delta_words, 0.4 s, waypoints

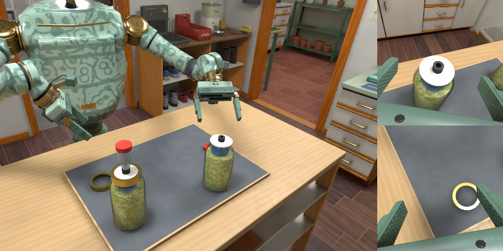R -290 436 704, 55 81 22, 38 -2 -92, 96. L 110 397 728, 12 47 -87, -99 0 -13, 110. Base. Camera 1482, 2 51 86, 100 -4 0

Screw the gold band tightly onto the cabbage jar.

R right 44 down 86 near 29 tipnear 9 cw 1 tipleft 26 L left 3 up 1 away 19 tipnear 11 ccw 2 tipright 2 B500500500
